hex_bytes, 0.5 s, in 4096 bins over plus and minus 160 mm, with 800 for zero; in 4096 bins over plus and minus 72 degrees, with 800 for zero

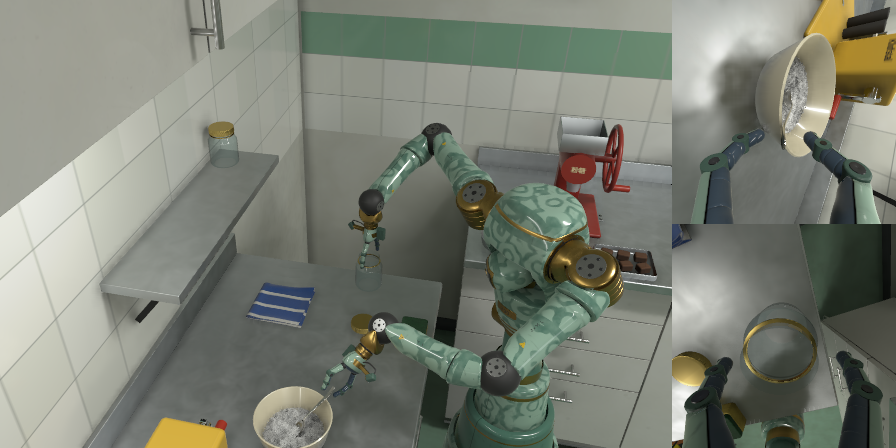R 85 1023 1405, 0 100 0, 48 0 88, 82, tips 0 -47 97, 0 46 97. L -19 1032 938, -65 63 -42, -58 -77 -25, 30, tips 0 21 96, 0 -20 97. Camera 1118, 0 55 84, 100 1 0

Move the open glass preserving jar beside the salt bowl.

80080080080080080026D8008578028007B5801800800800800800800D0380079180280086B7FE
